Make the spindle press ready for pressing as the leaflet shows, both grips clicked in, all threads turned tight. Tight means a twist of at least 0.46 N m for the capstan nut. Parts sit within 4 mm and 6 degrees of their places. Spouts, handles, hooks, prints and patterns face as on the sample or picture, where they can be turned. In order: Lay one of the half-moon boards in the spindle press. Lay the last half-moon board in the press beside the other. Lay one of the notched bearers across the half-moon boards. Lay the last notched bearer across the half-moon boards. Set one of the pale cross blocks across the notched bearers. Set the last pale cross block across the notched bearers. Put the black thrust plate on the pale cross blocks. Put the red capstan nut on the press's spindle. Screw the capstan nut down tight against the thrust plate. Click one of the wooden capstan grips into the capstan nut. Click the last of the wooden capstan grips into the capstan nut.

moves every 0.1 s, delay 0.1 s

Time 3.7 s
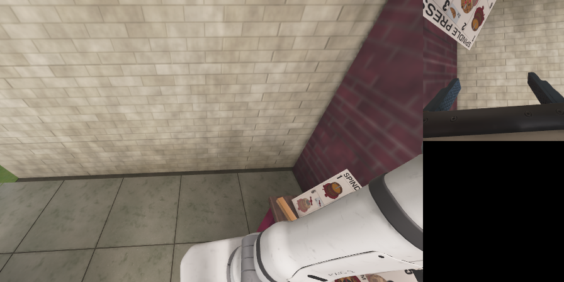C543 R619611308503544590400504502110e554516265

hold
hold
R500500500
hold
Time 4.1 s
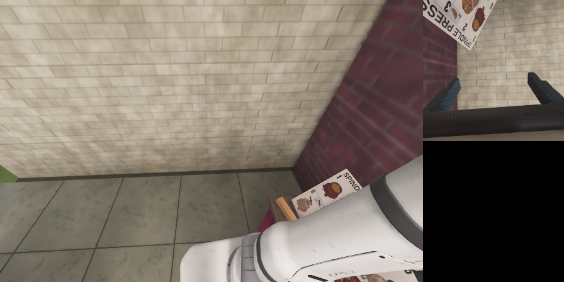C543 R619611307503544590400504502110e555516265

hold
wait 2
B500500499
B500500495
B500500489
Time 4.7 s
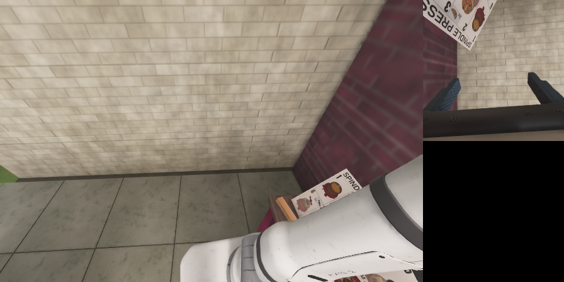C543 R619611307503544590400504502110e555516265

B500500481
B501500471
B501500463
R500500499 B500501455
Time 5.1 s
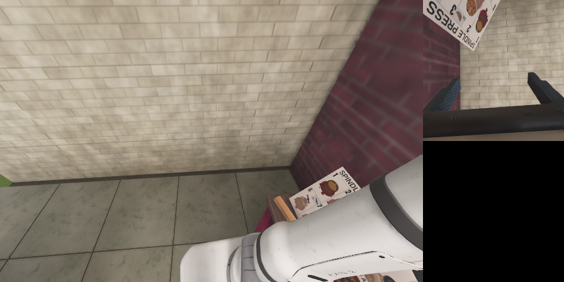C543 R619611307503544590400504502110e555516265

B500501449
B500501442
B500502436
B500502429
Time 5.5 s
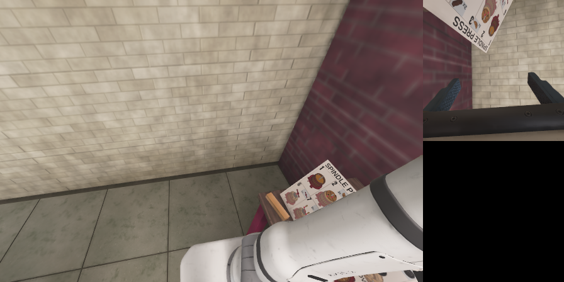C543 R619611307503545589400504502110e555516264

R500500499 B501503423
R501500500 B501503416
B500505411
B500505405
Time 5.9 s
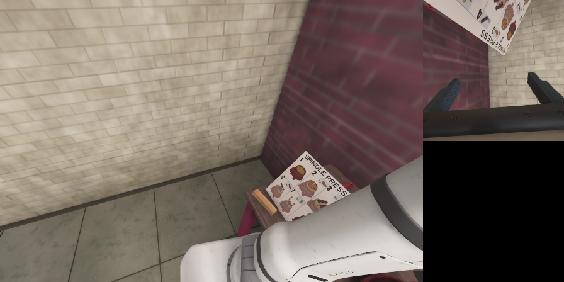C543 R619611307503545589400504502110e555516264

B501505399
B500507395
B499509394
B501507389
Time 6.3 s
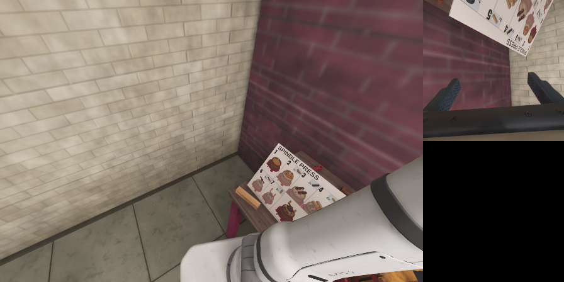C542 R619611307503544590400504502110e556516266

R503502503 B500510384
B497514388
R496497494 B499511386
R502501502500501500500 B500511383
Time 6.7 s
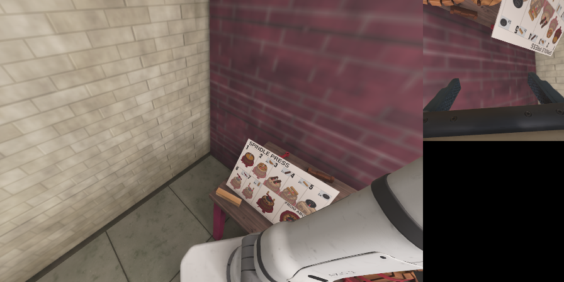C543 R619611307504544589400504502110e554516265

B497517390
B498516392
B502512392
B500517393
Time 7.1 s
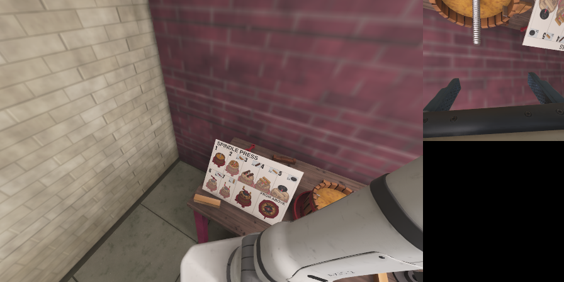C543 R619612306504545589400504503110e554516263

B498521398
B502515403
B502517399
B500524408
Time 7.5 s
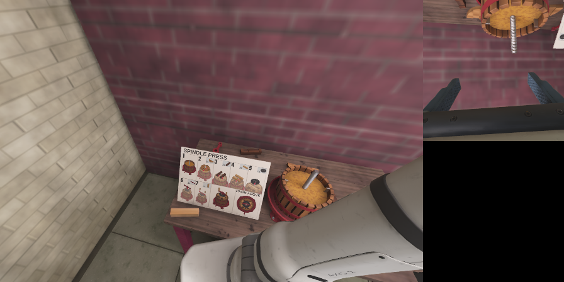C543 R618612307504545589400503502110e553516265

B503520409
B504519405
B501526415
R493496493 B503525420
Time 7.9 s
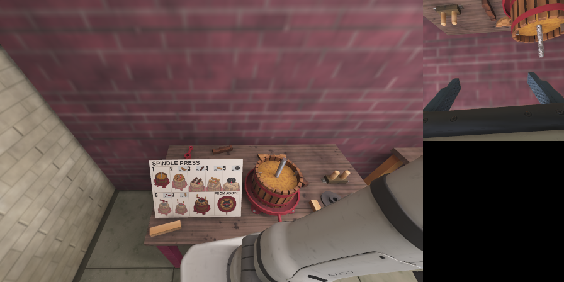C543 R619612307504544590400504502110e554516265

B505522422
B504527423
B503529426
B504526427
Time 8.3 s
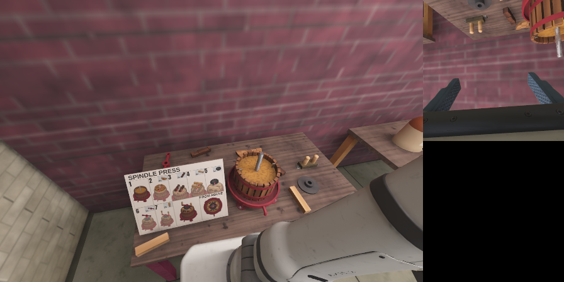C542 R619610308504544590400504503110e556516267

B502528425
B500531433
B501528439
B500529437
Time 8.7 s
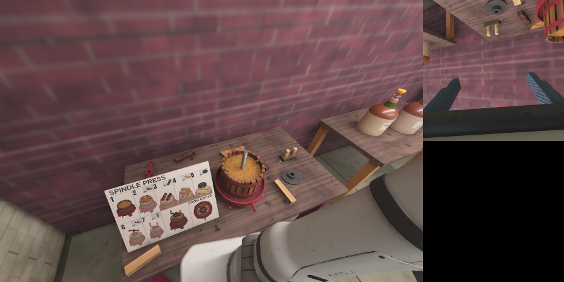C543 R619611307504544590400504503110e555516265

B497531443
B496531450
B496529458
R502502504 B496531468
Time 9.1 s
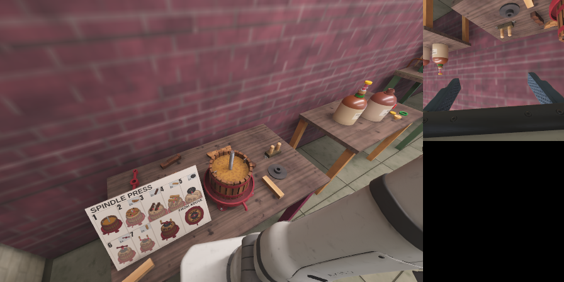C543 R618612307504544589400504503110e554516264

R498499499500499500500 B496531478
B496531484
R501501502
hold
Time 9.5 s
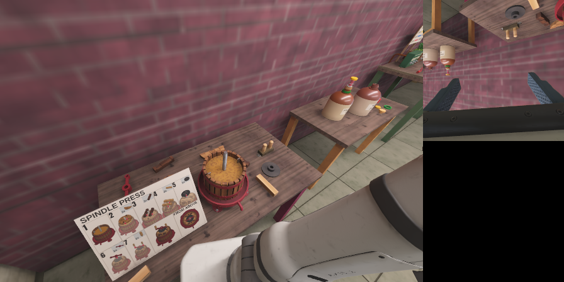C543 R618611307503544590400504502110e554516265

hold
hold
hold
hold
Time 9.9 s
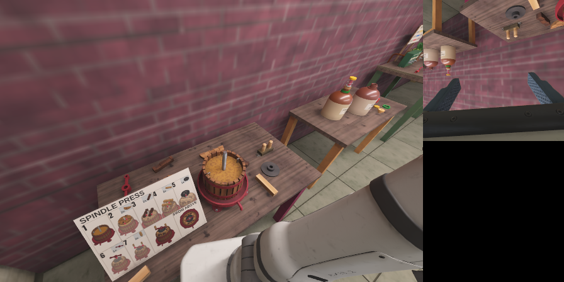C543 R618611307503544590400504502110e555516265

hold
R499504503499500501500 B500500500
R497509507497499502500
R494516516493497503500
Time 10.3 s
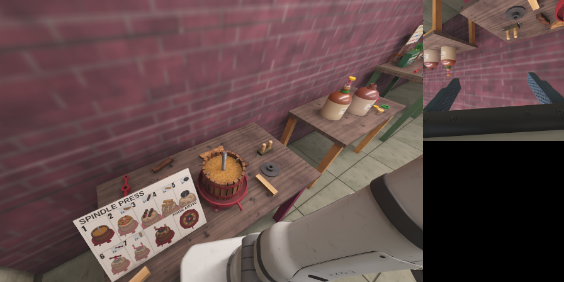C543 R618613309502546589400502501110e555516265

R492523522490494503500
R488529529487492503500
R486533534484491502500
R484534534483491500500
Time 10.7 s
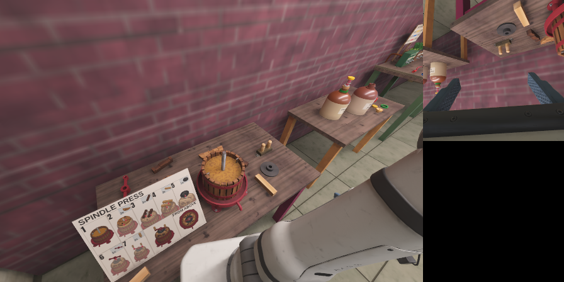C543 R612627322489564576401497488110e559517270

R484532532483492498500
R483531532484492497500
R482530532485491495500
R483529534486491493500
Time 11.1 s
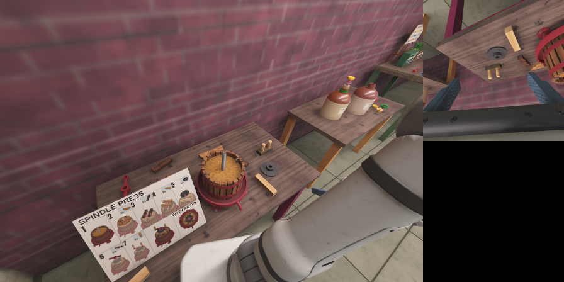C543 R605639334485579559403498478110e561518280

R483527536487491492500
R482524539488490491500
R482522543490489490460
R481520545493489490460
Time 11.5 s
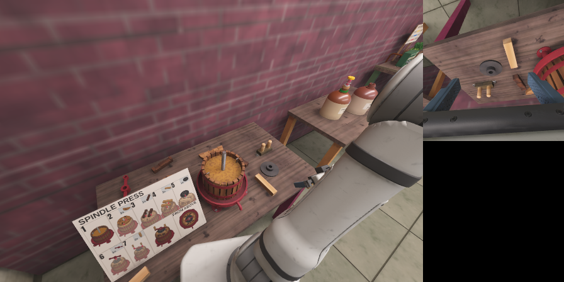C543 R598650351489590542407506463110e562521293

R480518546495489492460
R479517546497489493500
R478516546498490494460
R475515546499490494460
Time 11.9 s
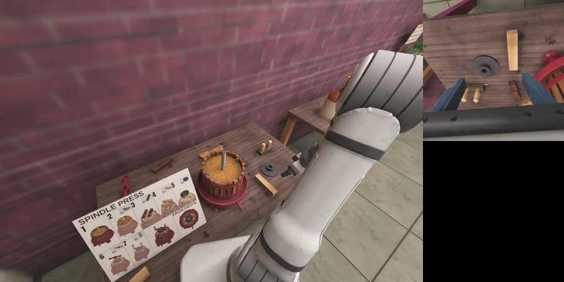C543 R589658370493594535416513448082e560526308

R472514545499490495460
R469514543500490496465
R468514542501490497500
R465513540501490498500
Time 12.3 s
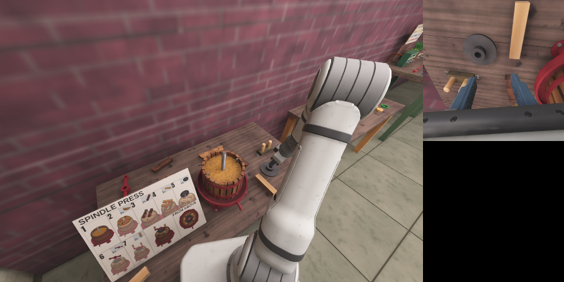C543 R574665391494594533427518435041e556532321

R462512538500490499500
R460512536499490500500
R458513534499490501500
R457513532499489503500
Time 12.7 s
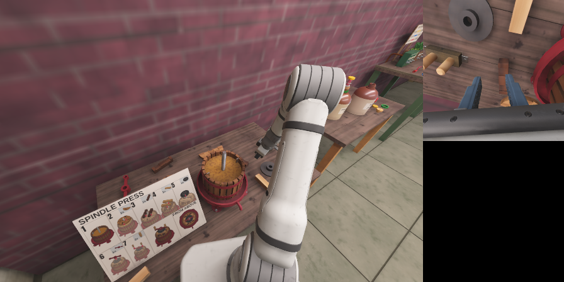C543 R559670404491595531436518425038e549539333

R455513530498489503500
R453513527497489503500
R451514524497489503500
R451514521496489503500
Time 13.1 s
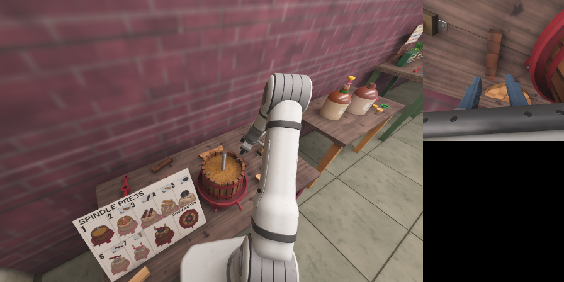C543 R540676416482595524448512415038e541547343

R450514519496489503500
R449515516496489502500
R450516513495490502500
R454514509495491501500
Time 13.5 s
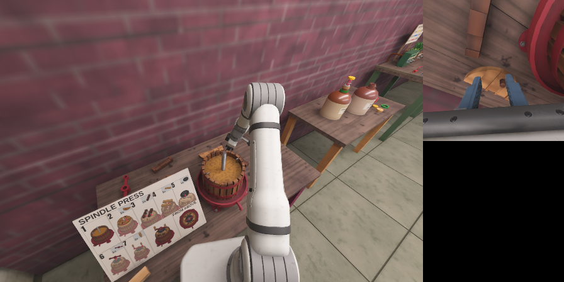C543 R518683423476596514462504408038e531557351

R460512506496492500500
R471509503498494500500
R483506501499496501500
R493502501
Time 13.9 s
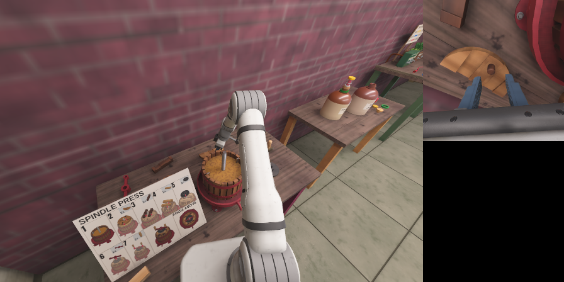C543 R505687424475597507471500404038e524563355

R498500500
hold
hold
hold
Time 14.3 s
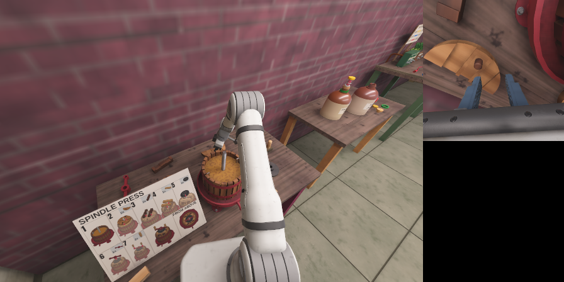C543 R505687424475596508471500404038e524563355

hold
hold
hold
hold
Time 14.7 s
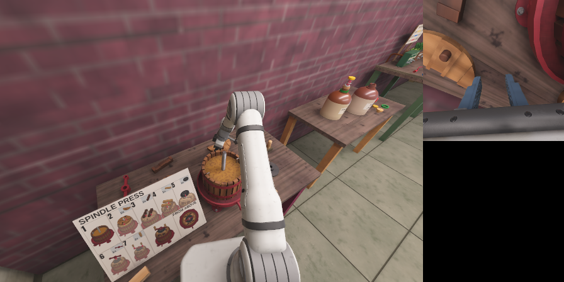C543 R505687424475596508471500404038e524563355

R503500504
R507501509
R513503516
R517503522499500500500
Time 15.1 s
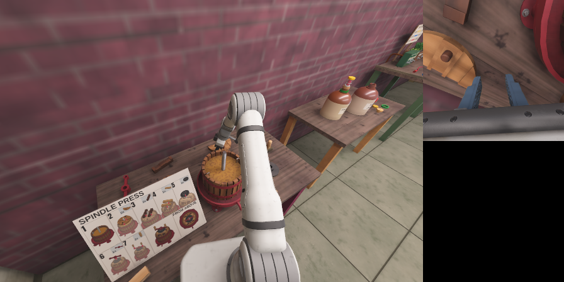C543 R509688429475596507471500404038e526566357

R519503526
R519504525
R515503518
R510502512
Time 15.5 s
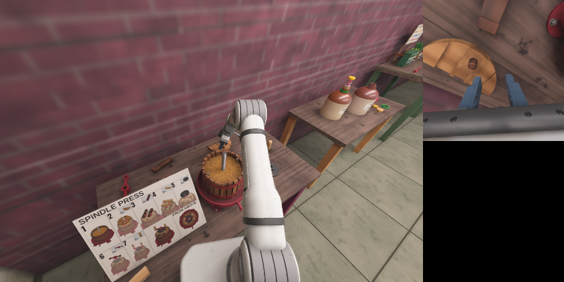C543 R515689438475597506471499404038e530574361

hold
R501500501500500499500
hold
hold
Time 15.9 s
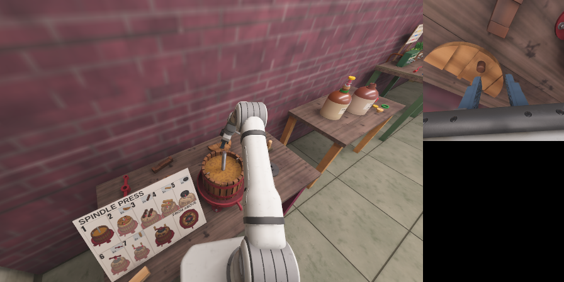C543 R516690439476597506471499404038e530576361

hold
R503501503
R505502507
R508508511
R508513513
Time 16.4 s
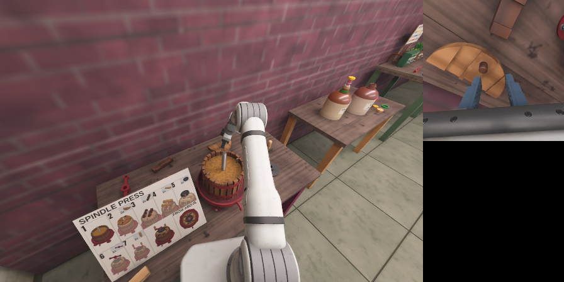C543 R518690441476597506471499404038e531579363

R504517509
R500518504
R498516501
R498511500
